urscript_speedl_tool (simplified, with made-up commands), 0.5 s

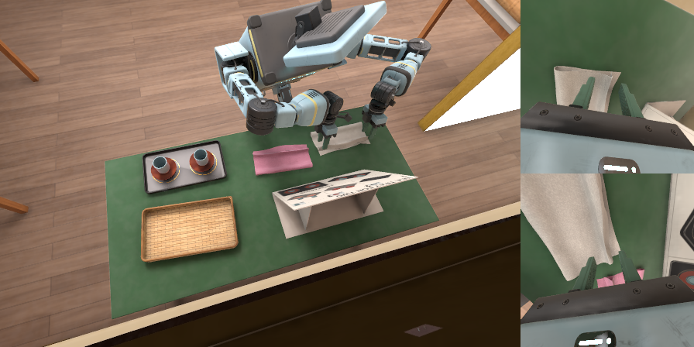R 320 958 578, 8 96 -29, 24 -30 -92, 41. L 536 959 636, 7 96 -29, 23 -30 -93, 44. Base. Camera 999, 4 91 40, 100 -4 0

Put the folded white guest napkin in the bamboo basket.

right: speedl(in_tool([0.008, -0.090, -0.079, 0.46, 0.00, 0.00]), a=5)
right: rq_move(177)
left: speedl(in_tool([-0.008, -0.092, -0.080, 0.46, -0.01, 0.00]), a=5)
left: rq_move(176)
set_base([0.000, 0.000, 0.000])
